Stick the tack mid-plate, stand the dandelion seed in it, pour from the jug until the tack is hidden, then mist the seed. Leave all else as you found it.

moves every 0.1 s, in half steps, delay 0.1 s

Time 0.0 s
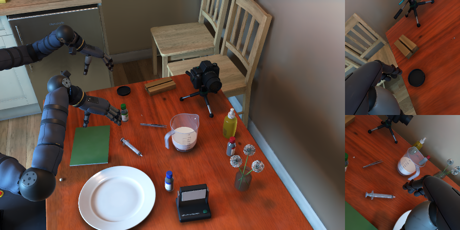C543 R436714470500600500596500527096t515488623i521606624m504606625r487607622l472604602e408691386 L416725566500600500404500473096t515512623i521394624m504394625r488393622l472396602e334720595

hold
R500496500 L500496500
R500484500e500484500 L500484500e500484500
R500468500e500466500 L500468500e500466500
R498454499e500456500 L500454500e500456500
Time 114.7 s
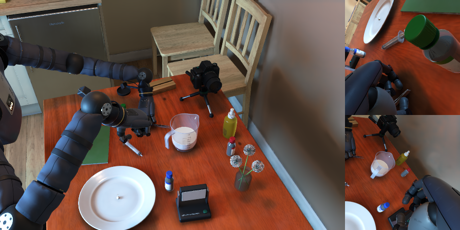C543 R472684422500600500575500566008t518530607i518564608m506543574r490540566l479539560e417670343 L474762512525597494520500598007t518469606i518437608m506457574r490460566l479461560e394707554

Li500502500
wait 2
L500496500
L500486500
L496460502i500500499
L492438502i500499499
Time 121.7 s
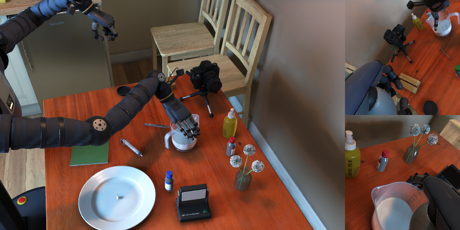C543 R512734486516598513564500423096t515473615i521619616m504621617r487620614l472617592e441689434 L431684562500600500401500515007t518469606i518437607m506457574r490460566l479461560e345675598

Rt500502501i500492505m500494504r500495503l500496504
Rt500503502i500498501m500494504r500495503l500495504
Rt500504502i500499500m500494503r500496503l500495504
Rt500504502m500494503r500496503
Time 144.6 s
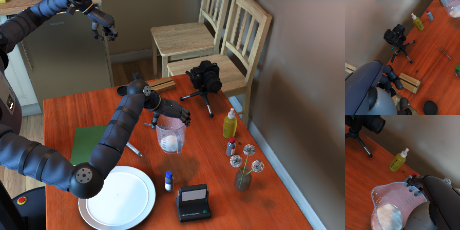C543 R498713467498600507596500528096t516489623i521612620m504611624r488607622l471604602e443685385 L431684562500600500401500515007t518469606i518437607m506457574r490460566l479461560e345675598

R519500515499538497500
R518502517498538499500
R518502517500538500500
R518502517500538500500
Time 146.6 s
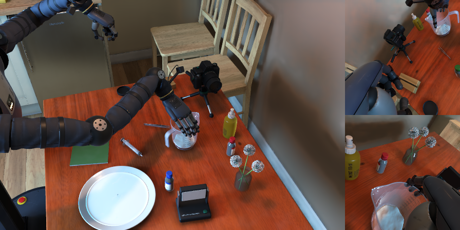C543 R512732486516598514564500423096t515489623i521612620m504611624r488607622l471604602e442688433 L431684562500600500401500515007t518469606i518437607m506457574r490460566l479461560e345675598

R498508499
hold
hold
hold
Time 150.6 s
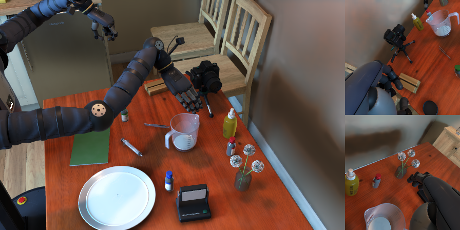C543 R512701486516598514564500423096t515471613i521622614m504623614r487623611l471619590e445673433 L431684562500600500401500515007t518469606i518437607m506457574r490460566l479461560e345675598

hold
B494500495
B484500486
B472501473
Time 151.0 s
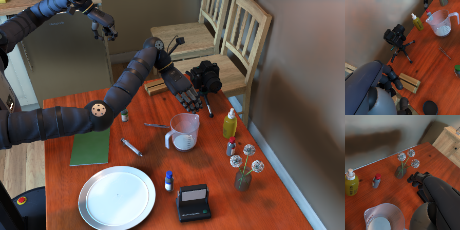C543 R512701486516598514564500423096t515471613i521622614m504623614r487623611l471619590e444673433 L431685561500600500401500516007t518469606i518437607m506457574r490460566l479461560e345675597

R493492493 B462501462
R495494489500502500500 L496494492 B452502454
B445503448
B439504442
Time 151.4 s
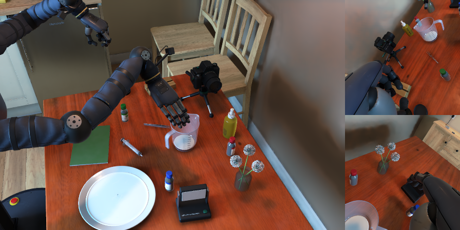C543 R498701465517598512557500418096t515471613i521622614m504623614r487623611l471619590e426672419 L425684548500600500403500525007t518469606i518437607m506457574r490460566l479461560e343675592

B435504441
B433504441
B434504442
R500500500 B437504444
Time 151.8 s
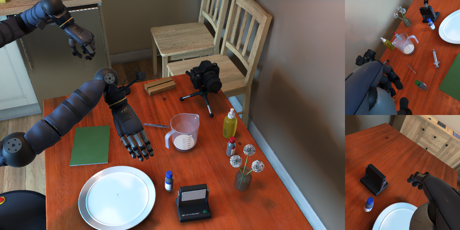C543 R470701431519598509541500409096t515471613i521622614m504623614r487623611l471619590e392672398 L413684525500600500409500541007t518469606i518437607m506457574r490460566l479461560e339675583

B442504449
B449503456
B457502465
R502502504 B467502474
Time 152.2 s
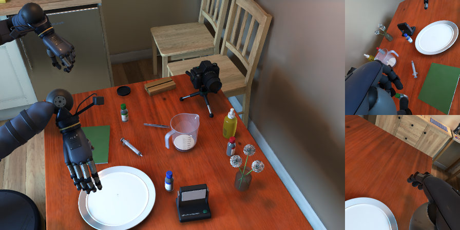C543 R439700404520598506526500403096t515471613i521622614m504623614r487623611l471619590e357673384 L397684506500600500416500555007t518469606i518437607m506457574r490460566l479461560e334675575

R504502505 B478501482
L503504502 B490501493
B503501495
R506502502 B516501487
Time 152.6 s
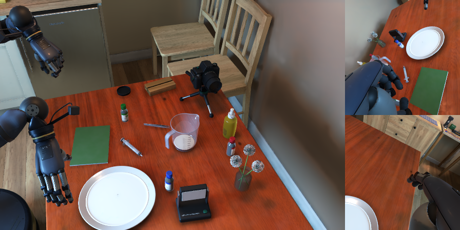C543 R426700396520598504521500402096t515471613i521622614m504623614r487623611l471619590e343673381 L390684501500600500420501560007t518469606i518437607m506457574r490460566l479461560e331675573

B529500474
R504506493500500500500 L507502493 B540500462
B549499453
R503506492 L504500493502500501500 B557498447
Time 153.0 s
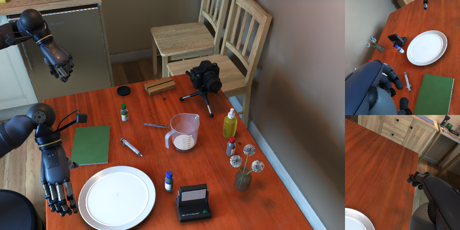C543 R433700385521598503515500401096t515471613i521622614m504623614r487623611l471619590e349672374 L403684491500600499423501564007t518469606i518437607m506457574r490460566l479461560e348675566

B562497442
B565497441
B565496441
L499500497 B562497444
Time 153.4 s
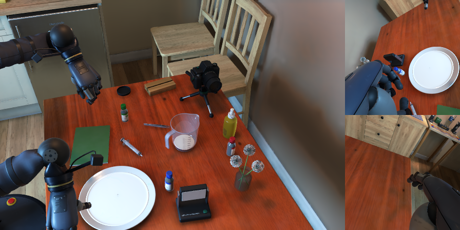C543 R446701350521598499499500400096t515471613i521622614m504623614r487623611l471619590e360673353 L432684460500600500434500575007t518469606i518437607m506457574r490460566l479461560e390675543

B556497450
R496496502 B548497457
B538498465
L495496504 B526499478
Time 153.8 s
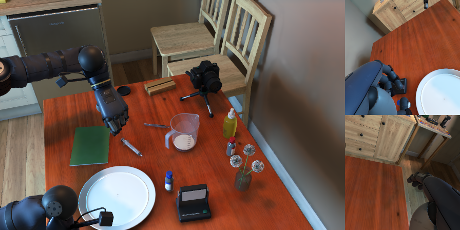C543 R452701316520598497484500401096t515471613i521622614m504623614r487623611l471619590e367673332 L455685426500600500447500585007t518469606i518437607m506457574r490460566l479461560e426675515

R497494505 L496496507 B514499489
R499494509 L496496509 B508499500
B513499513
B526500525
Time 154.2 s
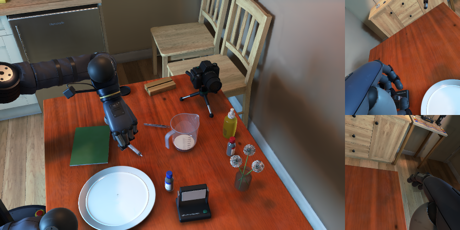C543 R453701306520598496480500402096t515471613i521622614m504623614r487623611l471619590e370673326 L461684416500600500450500587007t518469606i518437607m506457574r490460566l479461560e436675506

R507506497 L507506497 B539500536
B549501544
L506504499 B557502551
R502498504 L499498504500498500500 B561503556
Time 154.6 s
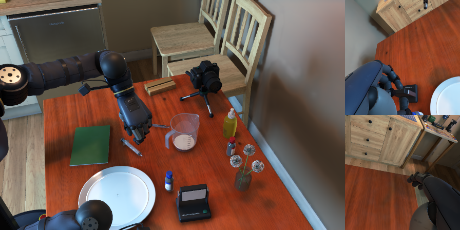C543 R476701311521598498489500401096t515471613i521622614m504623614r487623611l471619590e392673323 L474684421500600500442500582007t518469606i518437607m506457574r490460566l479461560e440675508

B562503556
B561503553
B557502548
B549502542
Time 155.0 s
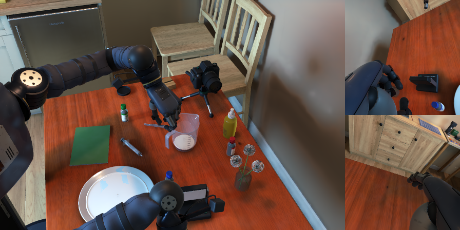C543 R517701326521598501506500400096t515471613i521622614m504623614r487623611l471619590e431672323 L496684434500600500429500571007t518469606i518437607m506457574r490460566l479461560e448675514

R496498499 B539501534
B527501524
R491494499 B513500512
L495496497 B503500505
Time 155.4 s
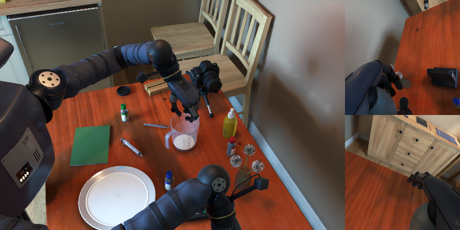C543 R541701338520598503516500401096t515471613i521622614m504623614r487623611l471619590e456672326 L510685444500600500422500563007t518469606i518437607m506457574r490460566l479461560e453675518

R493496496 B499500507
R497498498 B499500517
B500500528
R503500507 B500500538
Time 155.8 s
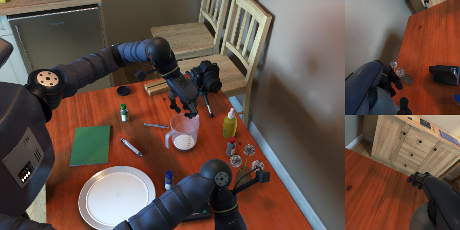C543 R543701342521598504519500402096t515471613i521622614m504623614r487623611l471619590e459673328 L508684447500600500420500560007t518469606i518437607m506457574r490460566l479461560e450675520

R501500506 L499502504 B500500546
B500500553
B500500560
B500500566
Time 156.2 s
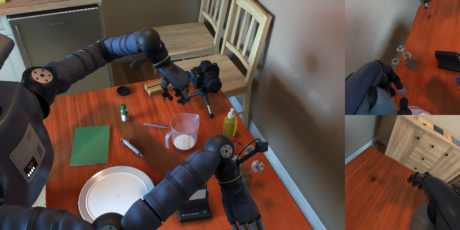C543 R550701366520598507532500405096t515471613i521622614m504623614r487623611l471619590e468673341 L501684465500600500413500549007t518469606i518437607m506457574r490460566l479461560e434675529

R501500503500498500500 L501500503 B500500571
B500500575
R499498502 B500500579
B500500582
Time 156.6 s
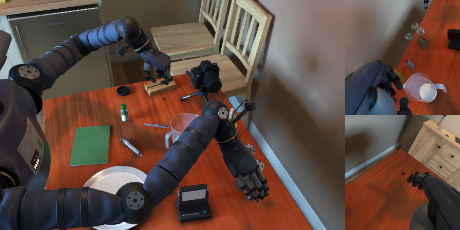C543 R554701404518598511552500414096t515471613i521622614m504623614r487623611l471619590e479673362 L485684491500600500405500530007t518469606i518437607m506457574r490460566l479461560e406675539

B500500583
B500500582
L498500499 B500500581
B500500580
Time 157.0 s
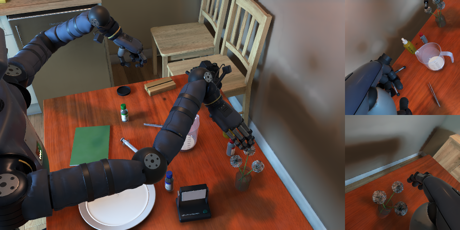C543 R548701448515598515571500430096t515471613i521622614m504623614r487623611l471619590e485673389 L460684516500600500400500506007t518469606i518437607m506457574r490460566l479461560e371675543

B500500577
B500500573
B500500567
B500500561
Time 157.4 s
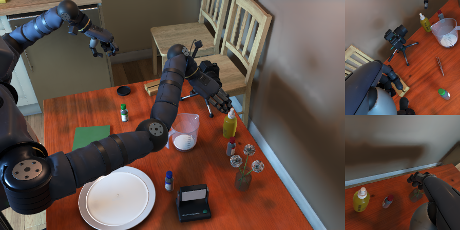C543 R532701487511598518585500448096t515471613i521622614m504623614r487623611l471619590e485672415 L432684532500600500402500483007t518469606i518437607m506457574r490460566l479461560e339675539

B500500554
R502500497 B500500547
B500500539
L504498498 B500500531
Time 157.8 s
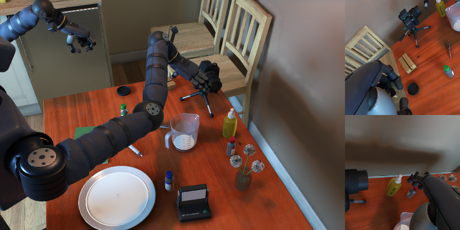C543 R516701512508598519593500463096t515471613i521622614m504623614r487623611l471619590e482673434 L409684540500600500406500466007t518469606i518437607m506457574r490460566l479461560e317675531

R501500498 B501500522
R502500497 B501500512
R505500496500502500500 L503500499
R502500497
